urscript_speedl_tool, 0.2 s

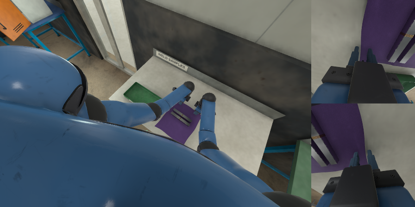R 330 839 327, -1 100 0, 63 0 78, 27. L 217 841 415, 0 100 0, -63 0 -78, 27. Base. Camera 861, 0 90 43, 100 0 0

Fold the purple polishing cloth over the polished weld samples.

speedl(in_tool([-0.001, 0.002, 0.002, 0.00, 0.00, 0.00]), a=5) # right
rq_move(181) # right
speedl(in_tool([0.000, 0.000, 0.000, 0.00, 0.00, 0.00]), a=5) # left
rq_move(181) # left
set_base([0.000, 0.000, 0.00])
